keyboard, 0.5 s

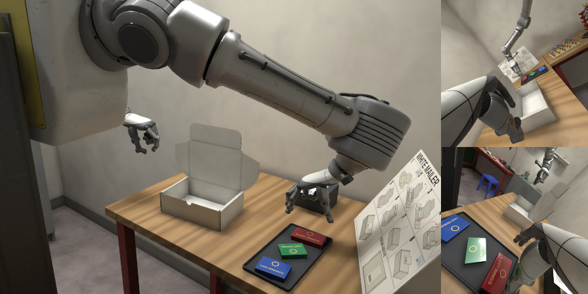R 258 526 894, 0 100 0, -84 0 54, 102, tips 9 -8 134, 25 110 135, 7 110 135, -11 44 71. L -239 433 1143, 32 94 -12, -88 34 33, 12, tips 16 -31 122, 18 -70 124, 7 -47 80, -11 -43 71. Base. Camera 618, 0 34 94, 100 -1 0

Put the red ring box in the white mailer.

R> d1 f55 w2 L> d1 w1
